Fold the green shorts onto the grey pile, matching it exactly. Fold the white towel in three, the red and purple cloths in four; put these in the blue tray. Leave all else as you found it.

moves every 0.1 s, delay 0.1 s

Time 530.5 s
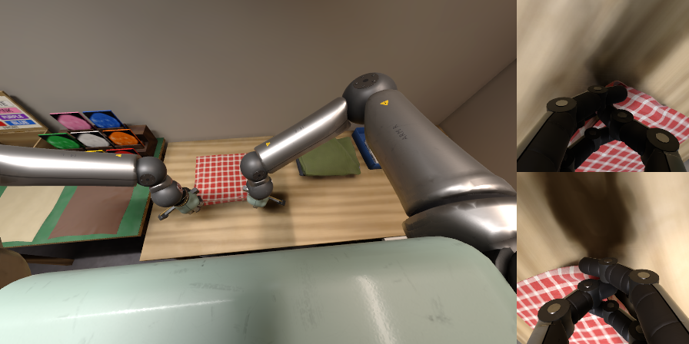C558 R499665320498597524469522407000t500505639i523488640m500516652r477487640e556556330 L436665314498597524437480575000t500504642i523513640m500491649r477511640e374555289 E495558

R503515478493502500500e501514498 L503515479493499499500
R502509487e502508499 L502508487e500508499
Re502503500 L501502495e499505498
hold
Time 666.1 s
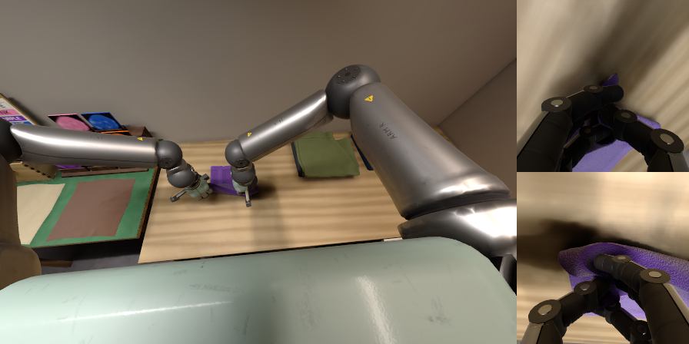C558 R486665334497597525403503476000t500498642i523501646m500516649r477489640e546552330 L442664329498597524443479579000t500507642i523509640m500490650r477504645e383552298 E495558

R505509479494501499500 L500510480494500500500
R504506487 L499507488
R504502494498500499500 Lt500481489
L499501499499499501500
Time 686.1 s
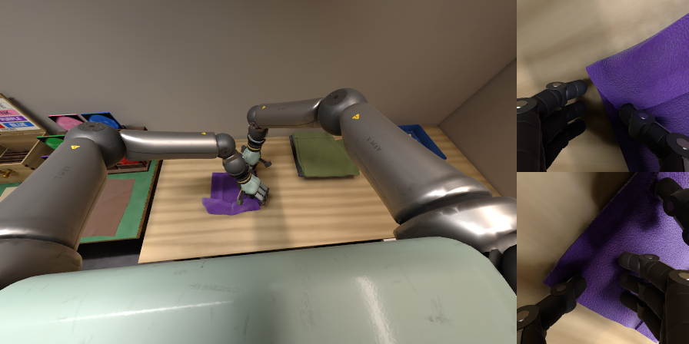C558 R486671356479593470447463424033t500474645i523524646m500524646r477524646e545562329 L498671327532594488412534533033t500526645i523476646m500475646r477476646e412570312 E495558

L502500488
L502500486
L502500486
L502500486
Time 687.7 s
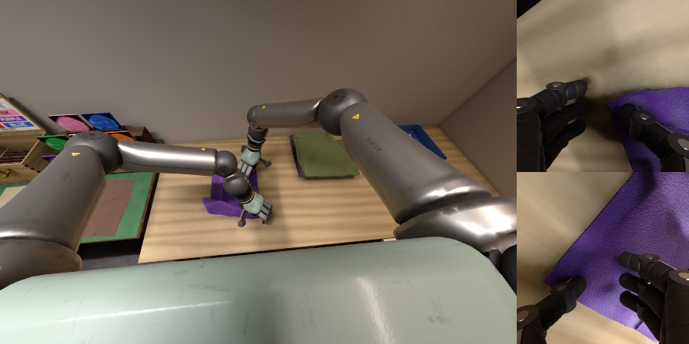C558 R486671356479593470447463424033t500474645i523524646m500524646r477524646e545562329 L501670307532594488412534532033t500526644i523476646m500475646r477476646e410575310 E495558

L502501487t500500501
L502501487
L502500487
Rt500493502 L502499487
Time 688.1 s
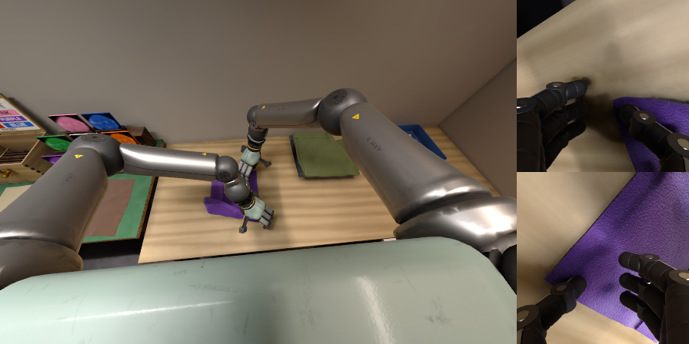C558 R486671356479593470447463424033t500474645i523524646m500524646r477524646e545562329 L502670302532594488412534533033t500526645i523476646m500475646r477476646e410576309 E495558

L502500487
L502499487
L502499491
L501499496
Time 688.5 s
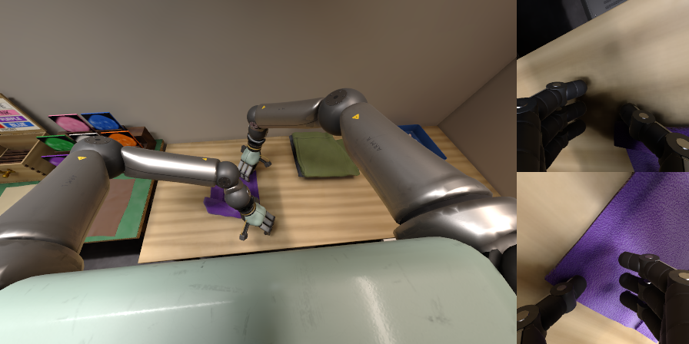C558 R486671356479593470447463424033t500474645i523524646m500524646r477524646e545562329 L503670296532594488412534532034t500527645i523476646m500475646r477476646e410578309 E495558

hold
hold
hold
L499493501500506500500
L497486503500512501500
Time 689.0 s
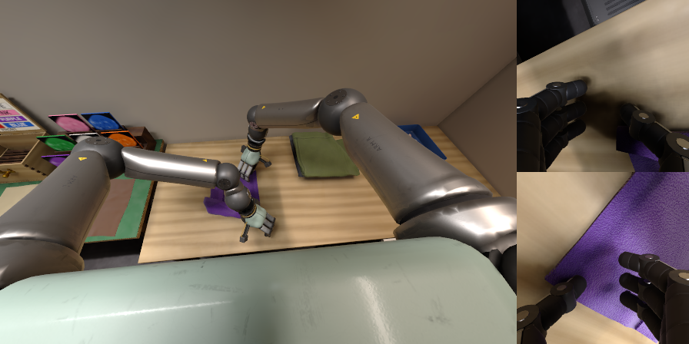C558 R486671356479593470447463424033t500474645i523524646m500524646r477524646e545562329 L503670296532594488412534533034t500527645i523476646m500475646r477476646e410577309 E495558

Rt500494502 L497482505501514501500
L497483505501515501500
L496490506501516501500
L495497508501517501500
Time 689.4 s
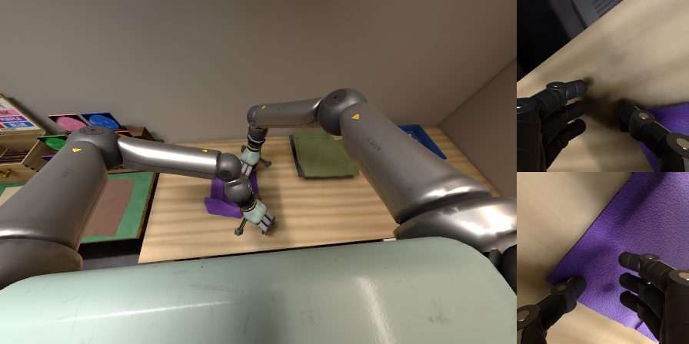C558 R486671356479593470447463424032t500474645i523524646m500524646r477524646e545562329 L501663298528594482421533552034t500527645i523476646m500475646r477476646e412570312 E495558

L496500509501517501500
L496500510501517501500
L495500510502517501500
L495500509502517501500
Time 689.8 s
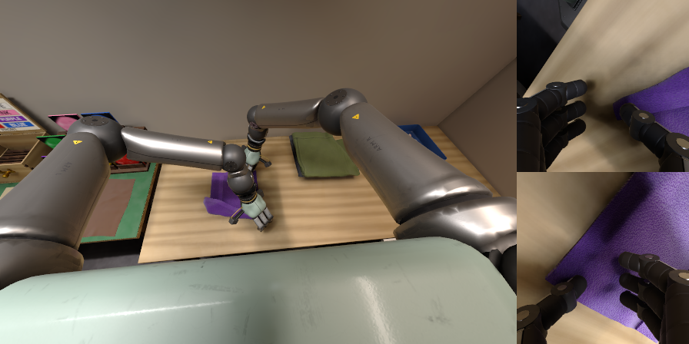C558 R486671356479593470447463424032t500474645i523524646m500524646r477524646e545562329 L499663302521595478437531571034t500527645i523476646m500475646r477476646e416566315 E495558

L495500509502517501500e513487506
L495500509501517501500
L495499509501517501500
Rt500494501 L495500509502517501500
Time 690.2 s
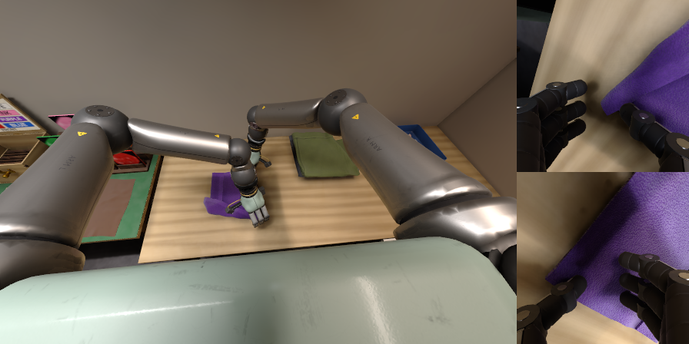C558 R486671356479593470447463424032t500474645i523524646m500524646r477524646e545562329 L497663306514596475457528586034t500527645i523476646m500475646r477476646e422562317 E495558

L495500509502517501500
L495500508502516501500
L495500509502516501500
L495500509501516501500
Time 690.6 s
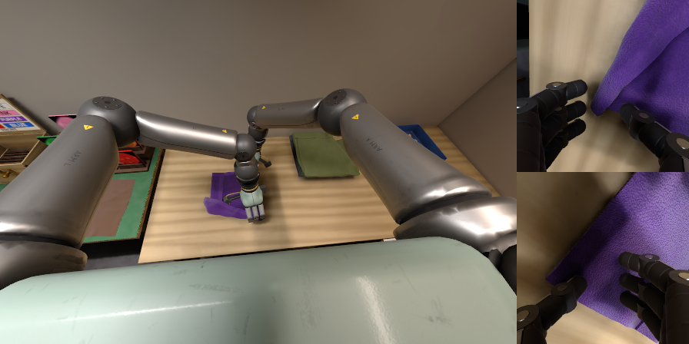C558 R486671356479593470447463424032t500475644i523524646m500524646r477524646e545562329 L494664310507597475480525595034t500527645i523476646m500475646r477476646e426558318 E495558

L497504506501512501500
L498509504501508501500
L499511503500506500500
L499511503500505500500
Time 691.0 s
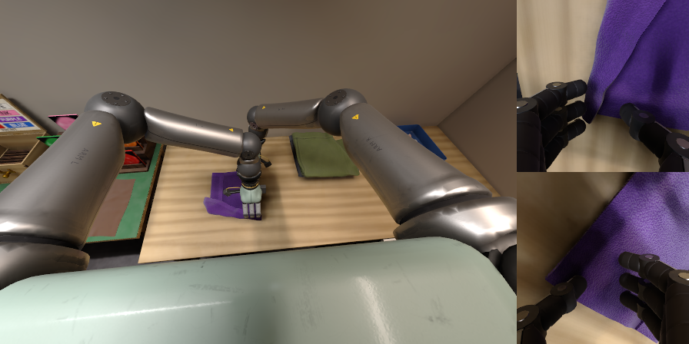C558 R486671356479593470447463424032t500474644i523524646m500524646r477524646e545562329 L493666313501597476496524597034t500527645i523476646m500475646r477476646e431558319 E495558

L499509500500503500500
L500507497
L500506496
L500506495
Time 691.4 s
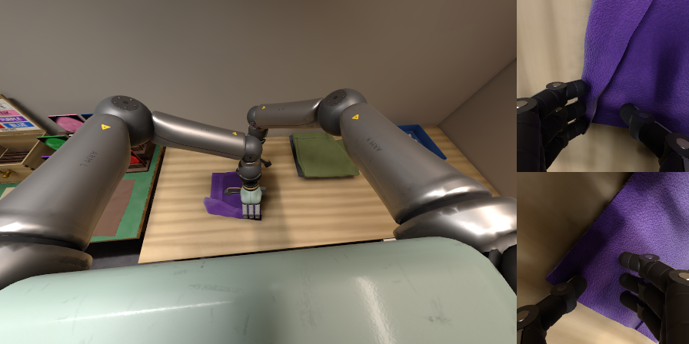C558 R486671356479593470447463424032t500474644i523524646m500524646r477524646e545562329 L493670313500597475499525597034t500527645i523476646m500475646r477476646e432560319 E495558

L500503492500502500500
L501501489500503500500
L501500487500503500500
Rt500493502 L500500486500503500500
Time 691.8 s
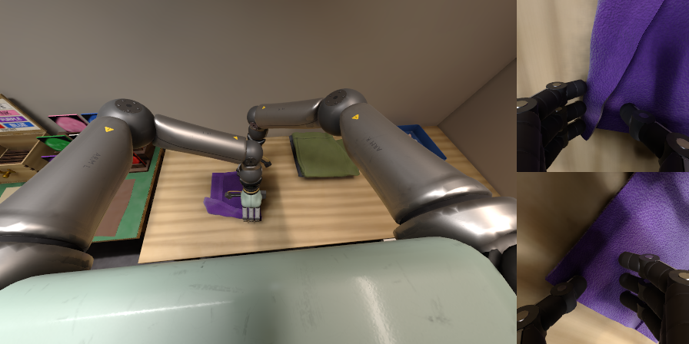C558 R486671356479593470447463424032t500474644i523524646m500524646r477524646e545562329 L493672310500597475502525597034t500527645i523476646m500475646r477476646e432561318 E495558

L500499486500504500500t500499499
L500499487500503500500
L500500487500503500500
Rt500494502 L500500487500503500500
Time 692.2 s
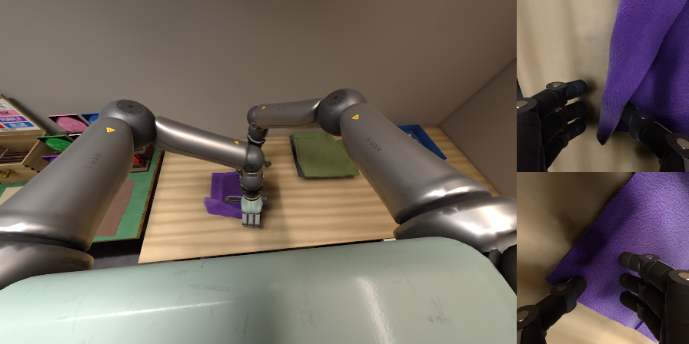C558 R486671356479593470447463424033t500474645i523524646m500524646r477524646e545562329 L493671304499597476507524597033t500526645i523476646m500475646r477476646e433562319 E495558

L501500487500504500500
L501500488500504500500e505497501
L500500487500503500500e504498501
L500499487500503500500
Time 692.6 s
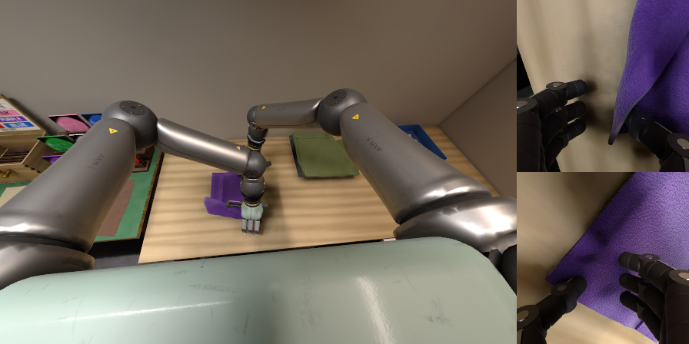C558 R486671356479593470447463424032t500474645i523524646m500524646r477524646e545562329 L493671299497597476512524596033t500526645i523476646m500475646r477476646e434561319 E495558

L501499487500503500500
L501499488500503500500
L500500492
hold
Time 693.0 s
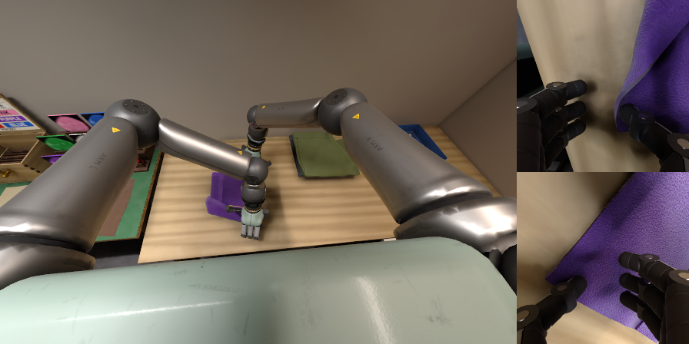C558 R486671356479593470447463424032t500474645i523524646m500524646r477524646e545561329 L493671294496597476516524596033t500526645i523476646m500475646r477476646e435561319 E495558

hold
hold
hold
L496495503500502500500
L492490507500504500500t500501501
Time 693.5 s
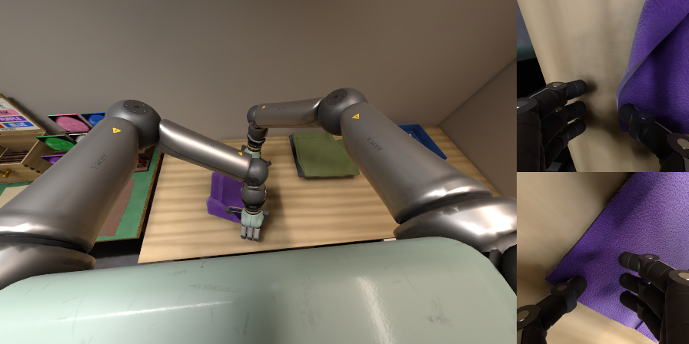C558 R486671356479593470447463424032t500474645i523524646m500524646r477524646e545561329 L493670294496597476517524595033t500526644i523476646m500475646r477476646e435561319 E495558

L491489509500504500500
L491489509500504500500
L491489508500504500500
L490489509500504500500
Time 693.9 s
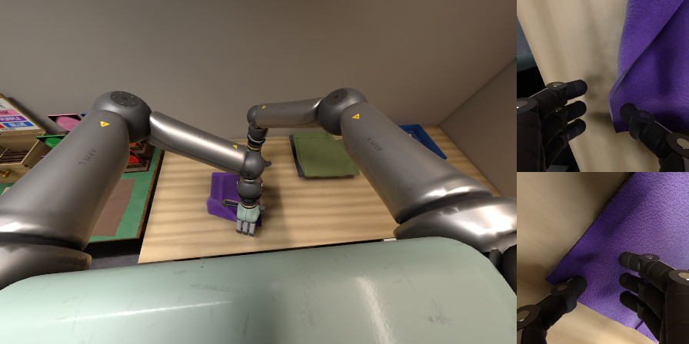C558 R486671356479593470447463424032t500474645i523524646m500524646r477524646e545561329 L489666298495597476523524594034t500527645i523476646m500475646r477476646e432556319 E495558

L486493513501507500500
L482497518501509500500
L480499519501510500500
L479500519501510500500
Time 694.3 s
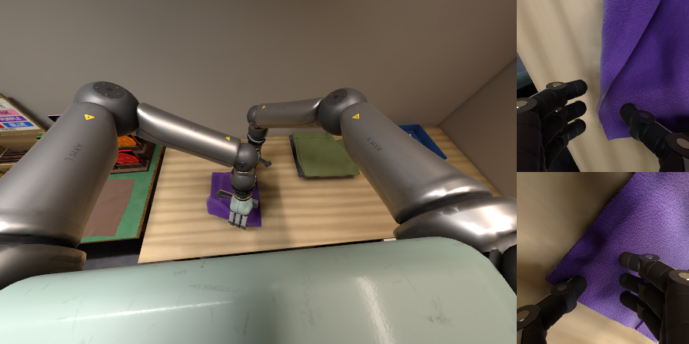C558 R486671356479593470447463424032t500474645i523524646m500524646r477524646e545561329 L481664305492597478535523591034t500527645i523476646m500475646r477476646e427552319 E495558

L480499519501510500500
L480499519501510500500
L480499519501510500500
L480499519501510499500
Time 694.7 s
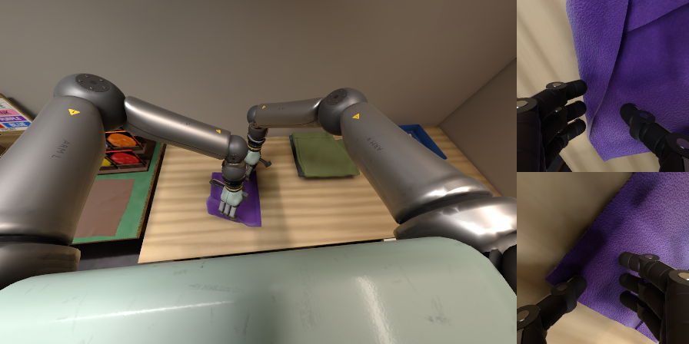C558 R486671356479593470447463424032t500474645i523524646m500524646r477524646e545561329 L473664314489598481548522585034t500527645i523476646m500475646r477476646e423548318 E495558

Rt500493502 L479499519501510499500
L481500518501509500500
L486504514500507500500e500496500
L490508508500505500500
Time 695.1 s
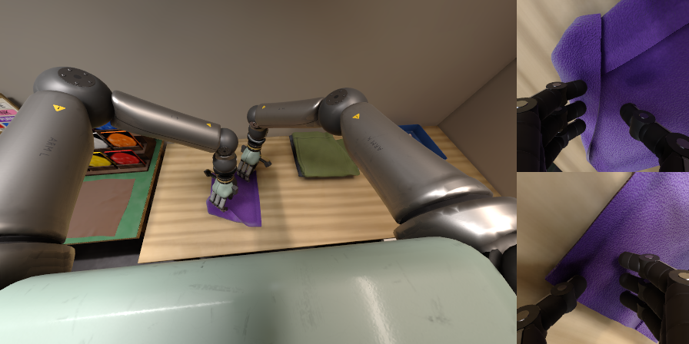C558 R486671356479593470446463424033t500474645i523524646m500524646r477524646e545562329 L465665321488598483559521578034t500527645i523476646m500475646r477476646e421545318 E495558

L492509506500504500500
L493509504500503500500
L494508501
L495507497e495512500
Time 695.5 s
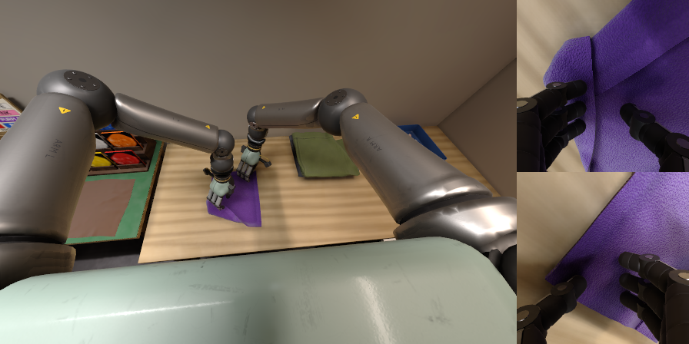C558 R486671356479593470447463424033t500474645i523524646m500524646r477524646e545562329 L462669323487598484563521575034t500527645i523476646m500475646r477476646e420547318 E495558

L496506495e492513498
L495506494e493510498
L494503493e493505498
R500503498 L493500491e492504498
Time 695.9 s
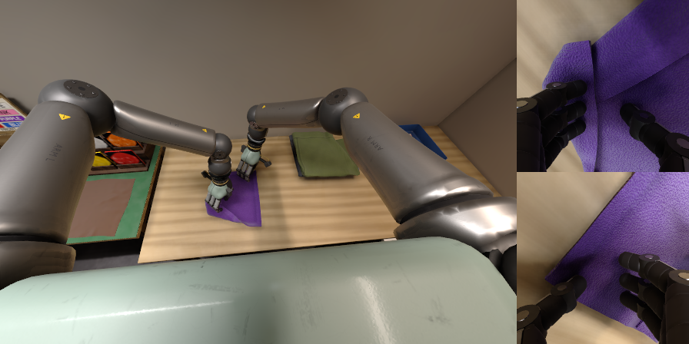C558 R486671356479593470446463424033t500474645i523524646m500524646r477524646e545561329 L459671321487598484563521575034t500527645i523476646m500476646r477476646e417551317 E495558

L493500490e490505497
Rt500494501 L492500490e488507496
L492500490e489506496
L492500490t500499499e490507496
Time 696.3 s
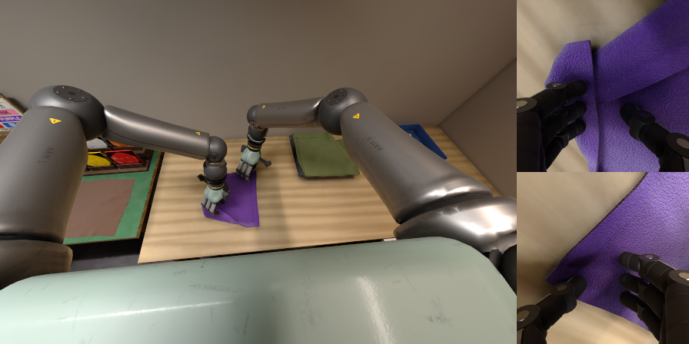C558 R486671356479593470446463424032t500474645i523524646m500524646r477524646e545562329 L456671317487598484562521575034t500527645i523476646m500476646r477476646e411553315 E495558

L492500490
L492500490
L493499490
R500503498t500494502 L493499490
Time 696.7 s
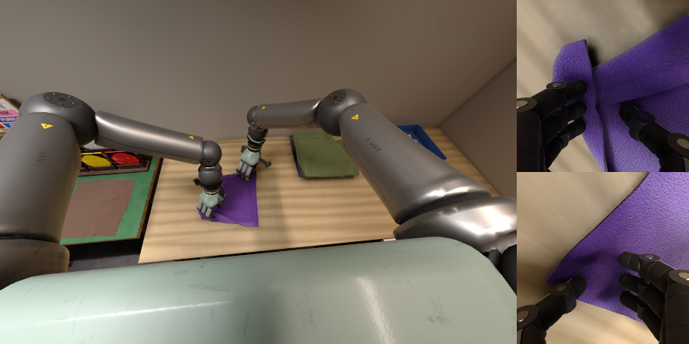C558 R486671356479593470447463424033t500474644i523524646m500524646r477524646e545562329 L453672313487598484563521575033t500526645i523476646m500476646r477476646e407554313 E495558

L492500490
L492500491
L492500490
L493499490e488505494
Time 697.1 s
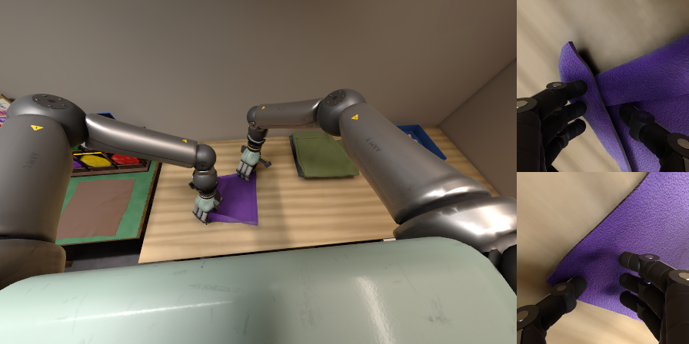C558 R486671356479593470446463424032t500474645i523524646m500524646r477524646e545562329 L449672309487598484562521575033t500526645i523476646m500476646r477476646e403554312 E495558

L493499490e487508493
Rt500494502 L492500491e488508493
L492500491e490505494
L493500491
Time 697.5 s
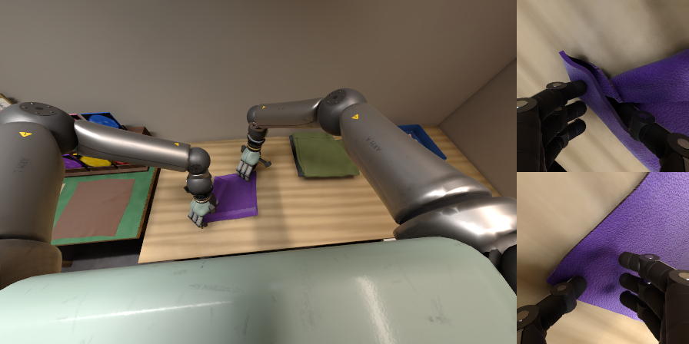C558 R486671356479593470446463424032t500474645i523524646m500524646r477524646e545562329 L446671305487598484563521575033t500526645i523476646m500476646r477476646e398557308 E495558

L492499490
L493499490
L493500490
L493500490
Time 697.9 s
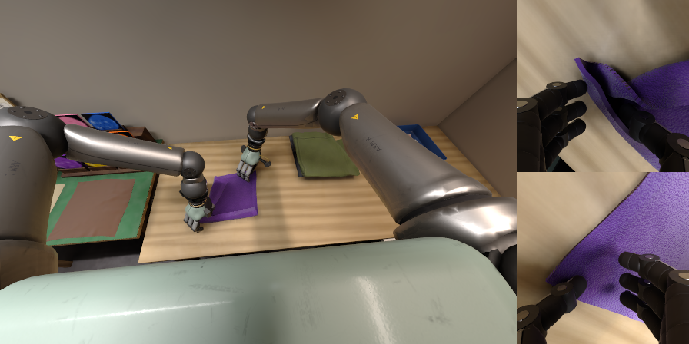C558 R486671356479593470446463424032t500474645i523524646m500524646r477524646e545562329 L442671301487598484562521575033t500526645i523476646m500476646r477476646e394557306 E495558

L492500490
L492499490
L493499490
L493500490
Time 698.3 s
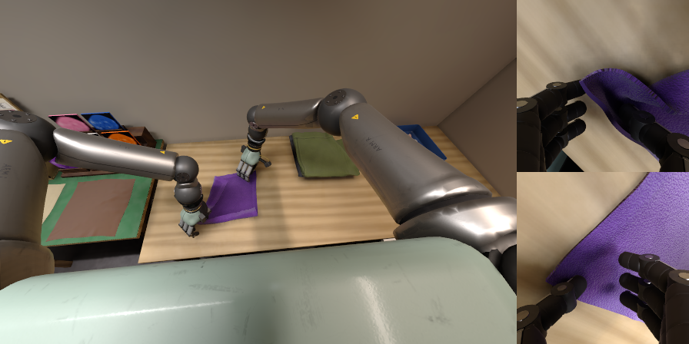C558 R486671356479593470446463424032t500474645i523524646m500524646r477524646e545562329 L439671297487598484562521575033t500526645i523476646m500476646r477476646e391557304 E495558

L493500490
L493500490
L492499490
L492499490
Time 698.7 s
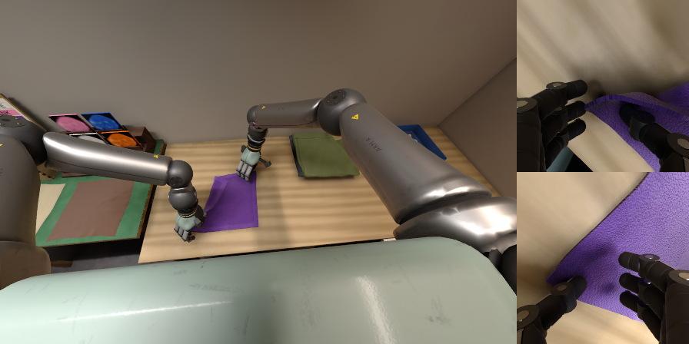C558 R486671356479593470446463424032t500474645i523524646m500524646r477524646e545562329 L436671293487598484562521575033t500526645i523476646m500476646r477476646e387557301 E495558

L493500491
L493500491e491504492
L496499494
hold
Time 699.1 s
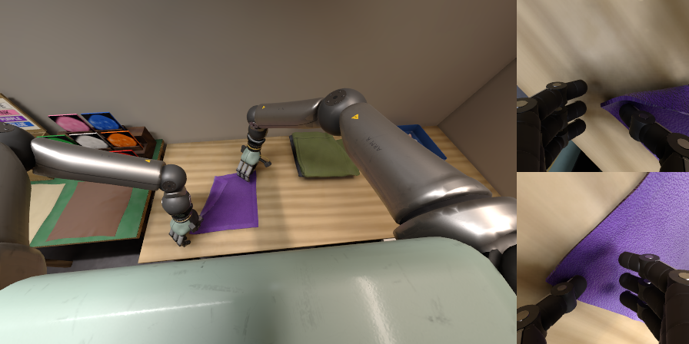C558 R486671356479593470446464424032t500474645i523524646m500524646r477524646e545562329 L433671290487598484562521575033t500526645i523476646m500476646r477476646e384558298 E495558

hold
hold
hold
R501500496 L503495504501504500500t500503500i500497500m500498500r500498500
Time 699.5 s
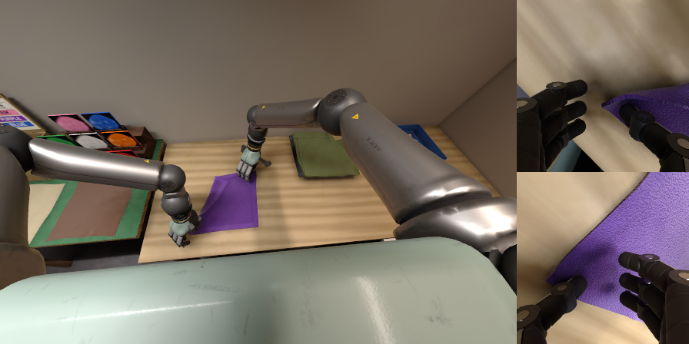C558 R486671356479593470446463424032t500474645i523524646m500524646r477524646e545562329 L433671290487598484562521575033t500526645i523476646m500476646r477476646e384557298 E495558

R501497495499499501500 L506490509501507499500t500506500i500494500m500494500r500494500
R502495495 L508487511501508499500t500509500i500491500m500491500r500491500
R502493496499500501500t500497500 L508487510501508499500t500511500i500489500m500489500r500489500
R502492496t500499500 L509487510502508499500t500512500i500488500m500488500r500488500
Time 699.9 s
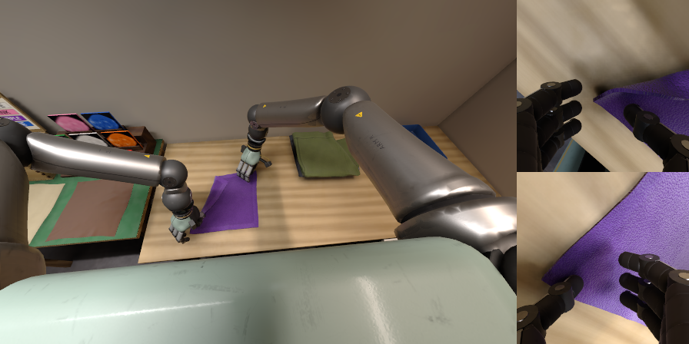C558 R487669354478593469447462424037t500470646i523524646m500524646r477524646e548560329 L435667294487598487571519568048t500533645i523468646m500468646r477468646e386554300 E495558

R502492495t500503499 L509488511501508499500t500513500i500488500m500488500r500488500
R502495492499500500500t500504499 L509492515501509499500t500513500i500488500m500488500r500488500
R502498488 L509496520501511499500t500513500i500488500m500488500r500488500
R503499486 L509499522500511499500t500513500i500488500m500488500r500488500
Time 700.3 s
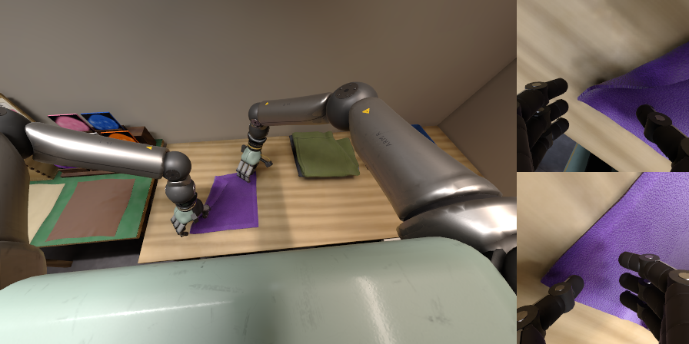C558 R487667351478592468447461424035t500472645i523524646m500524646r477524646e550559330 L439663301487599490580516557076t500547645i523453647m500454647r477454647e389551303 E495558

R503499486 L509499523500511499500t500510500i500491500m500491500r500491500
R502499485t500501500 L510499523501512499500
R502499485 L510498522501512499500
R502499485 L510498522501511499500
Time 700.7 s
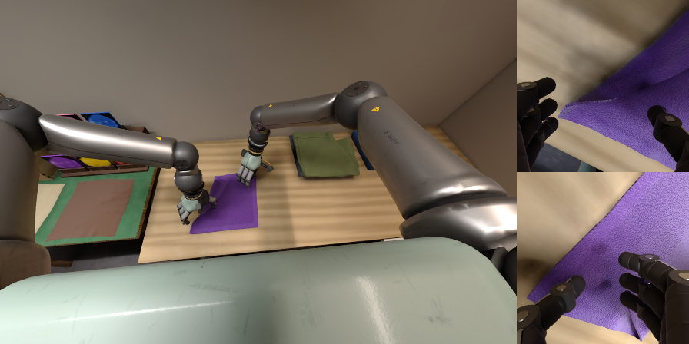C558 R488667345478592468447462424034t500473645i523524646m500524646r477524646e555558330 L443663311487599493589515543093t500556645i523445647m500445647r477445647e393550306 E495558

R502499486 L509498523501511499500
R502499486 L509499523501511499500
R502499485 L510499522501511499500e514495508
R502500486 L509499522500512499500
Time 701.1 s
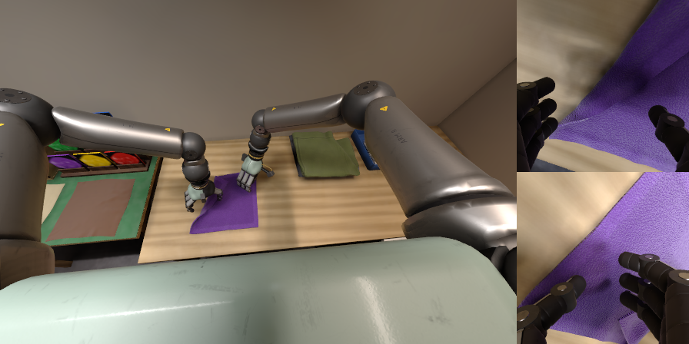C558 R488667339478592468447462424033t500474645i523524646m500524646r477524646e559558330 L447663321488599496595513527094t500557645i523445647m500445647r477445647e399549309 E495558

R502500486 L509498522500512499500
R502500485 L509498522501511499500
R502499485 L509498522501511499500
R502499486 L509498522501512499500
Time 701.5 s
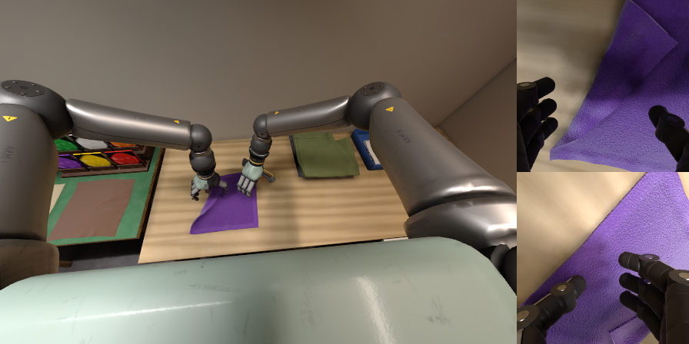C558 R489667334478592468447462424033t500474645i523524646m500524646r477524646e562559330 L450663331488599498599512510094t500557645i523445647m500445647r477445647e404547311 E495558

R501499487 L509499522501511499500
R501501491 L507501515500508499500
R501503495 L504504508500504500500
R501504498 L503505506501503500500
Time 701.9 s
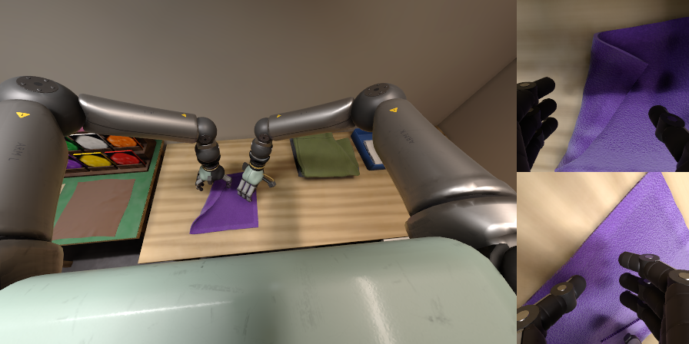C558 R489668330478592468447461424033t500474645i523524646m500524646r477524646e564560329 L453663339489599500599511498094t500557645i523445647m500445647r477445647e408547313 E495558

R500504499 L503505506501503500500
R500503499 L503505505500503500500
R500503499 L504505505500502500500
R501503499 L504505505500502500500
